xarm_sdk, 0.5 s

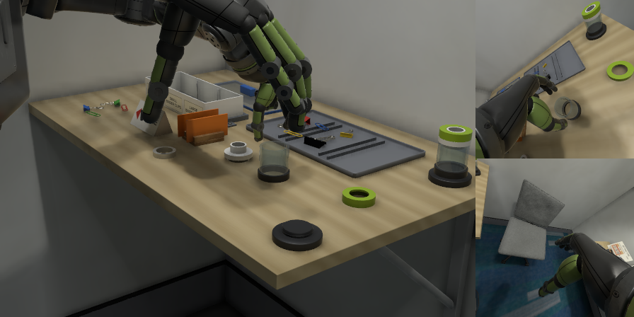R 398 -290 316, 0 0 -100, 100 0 0, 96, tips 15 -12 123, 21 106 124, 4 106 125, -13 107 122, -28 104 102. L 471 311 94, 0 0 -100, -71 -71 0, 67, tips 15 -6 124, 24 -87 125, 6 -88 125, -10 -41 66, -22 -39 60. Base. Camera 416 -818 481, -1 93 -37, 100 1 0
right.set_servo_cartesian([397.6, -289.9, 316.2, 180.0, 0.0, 89.9])
right.set_gripper_position(850)
right.move_thumb(14.9, -12.0, 123.1)
right.move_index(21.1, 105.6, 124.2)
right.move_middle(3.9, 106.3, 125.3)
right.move_ring(-12.5, 106.7, 121.6)
right.move_little(-28.1, 104.4, 102.2)
left.set_servo_cartesian([471.1, 311.0, 93.8, 180.0, 0.4, -44.9])
left.set_gripper_position(591)
left.move_thumb(14.9, -5.9, 124.5)
left.move_index(23.6, -87.2, 125.4)
left.move_middle(6.1, -88.2, 125.3)
left.move_ring(-9.6, -40.7, 66.1)
left.move_little(-21.5, -39.1, 59.9)
base.move(0.0, 0.0, 0.0)

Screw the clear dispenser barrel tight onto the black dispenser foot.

right.set_servo_cartesian([397.4, -290.0, 316.2, 179.9, 0.0, 90.0])
left.set_servo_cartesian([469.9, 310.4, 77.1, 180.1, 0.4, -44.8])
left.set_gripper_position(596)
left.move_thumb(15.0, -5.4, 124.5)
left.move_index(23.6, -87.4, 125.4)
left.move_middle(6.1, -88.1, 125.3)
left.move_ring(-9.6, -40.8, 66.1)
left.move_little(-20.5, -39.1, 59.5)
base.move(-0.2, 0.2, 0.0)
